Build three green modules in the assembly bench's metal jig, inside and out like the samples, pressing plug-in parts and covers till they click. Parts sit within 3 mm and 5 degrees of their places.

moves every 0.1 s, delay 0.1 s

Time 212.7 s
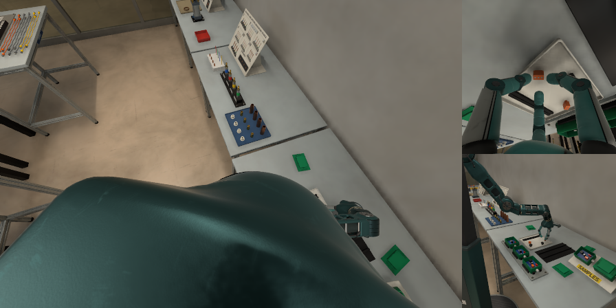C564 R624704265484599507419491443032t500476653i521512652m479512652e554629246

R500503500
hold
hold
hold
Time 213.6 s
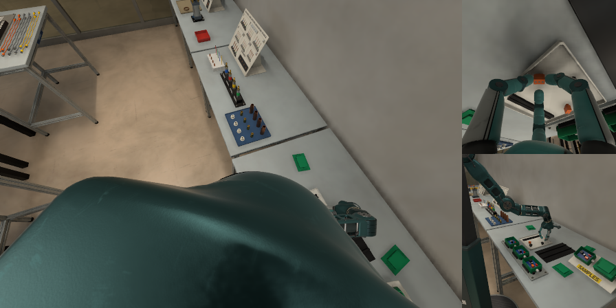C564 R624706265485599507419491443024t500480653i518510653m482510652e555629246

Rt500505497i493496496m506497497
hold
Rt500506498i493496497m504497498
hold
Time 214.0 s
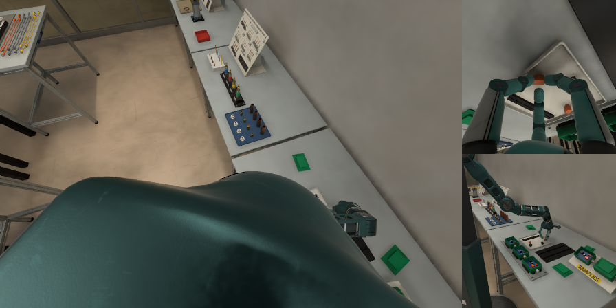C564 R624706265485599507419491443018t500482652i516509652m488507650e555629246

hold
hold
hold
R500499500
R500497500
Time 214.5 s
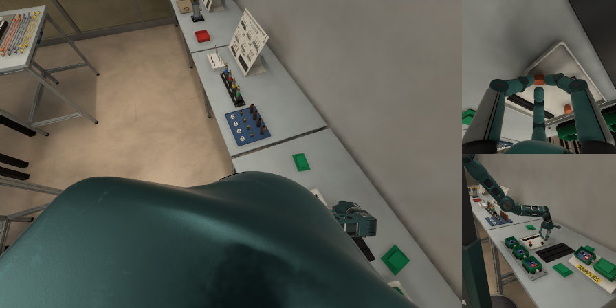C564 R624706265485599507419491443016t500482652i517510652m490506649e555629246

R500493500
R500488500
R500487500
R500489500
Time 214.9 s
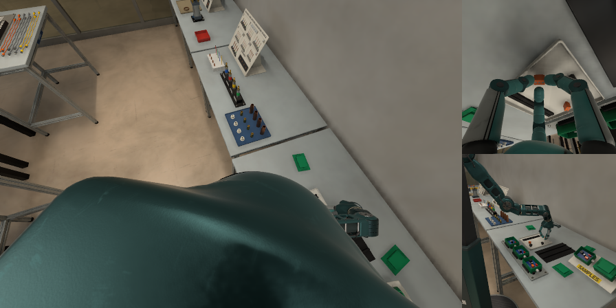C564 R624703265485599507419491443016t500482652i517510652m490506649e554630246

R499493500
hold
R500499500
hold
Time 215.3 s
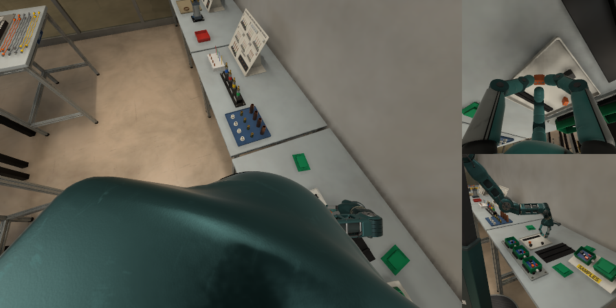C564 R624700265485599507419491443016t500482652i517510652m490506649e553630246

hold
R498499499500497500500
R496497497500493500500
R493495494501485500500
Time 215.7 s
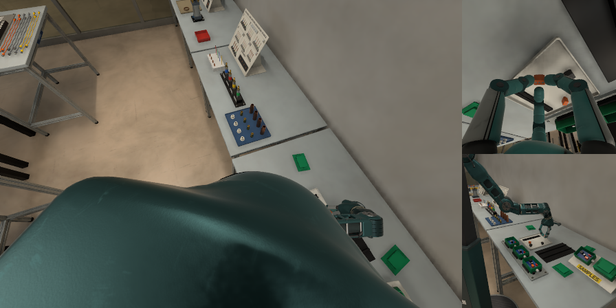C564 R623699264484599507419491441016t500482652i517510652m490506649e553630246

R489494490501477501500
R487495488501472501500
R486496487500469500500
R485496487500468499500
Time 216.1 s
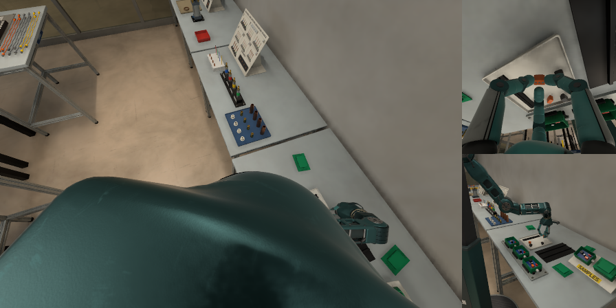C564 R619697261483598503440492420016t500482652i517510652m490506649e553630244

R485496487500469498500
R485496488499469496500
R485495488497470493500
R485494488495472488500
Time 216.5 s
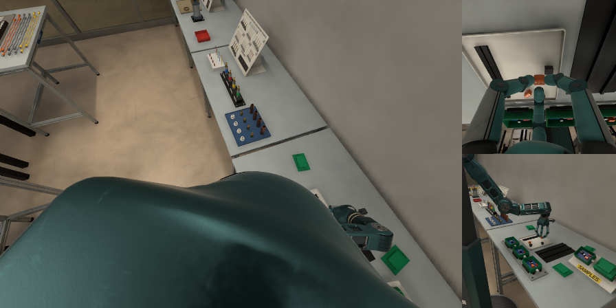C564 R613696255487599495481492402016t500482652i517510652m490506649e551631242

R485494489494473485500
R485494489492474484500
R485493489490475484500
R485494489488475485500
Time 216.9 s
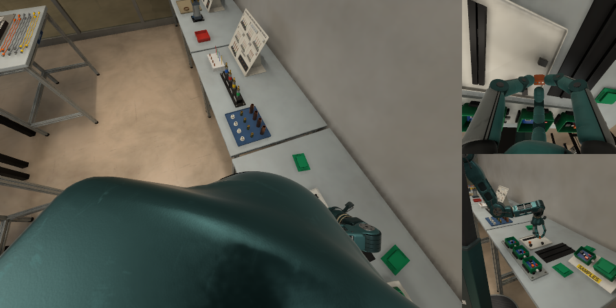C564 R608693250512598486518484403016t500482652i517510652m490506649e538638243

R486495489487475486500
R486496489485474489500
R485496488484474492500
R485496487483474496500
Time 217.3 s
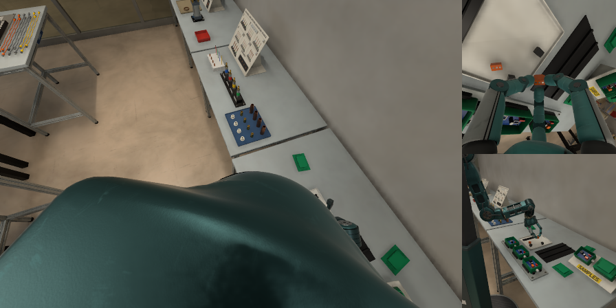C564 R603690245538590478546461420016t500482652i517510652m490506649e523642243

R485497487483474498500
R485498487483474500500
R485498487482474501500
R485497487482474502500
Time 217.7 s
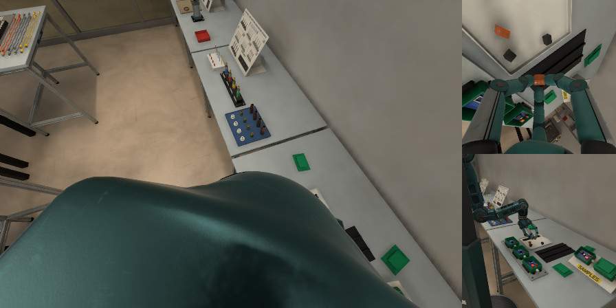C564 R596689239551582474568443454016t500482652i517510652m490506649e514644244

R484498487482474502500
R485498487483474503500
R485499486483474503500
R486499486483474504500
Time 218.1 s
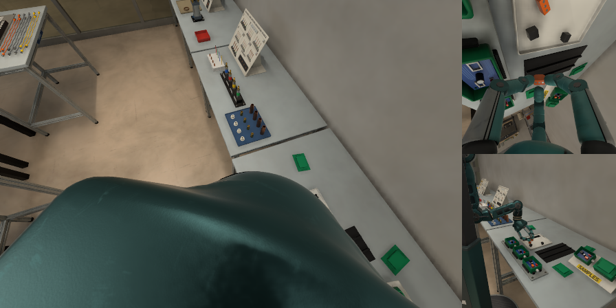C564 R590688234559577475579439498016t500482652i517510652m490506649e505644243

R485501486483474506500
R485501487484474507500
R486502487485474509500
R487502487486474511500
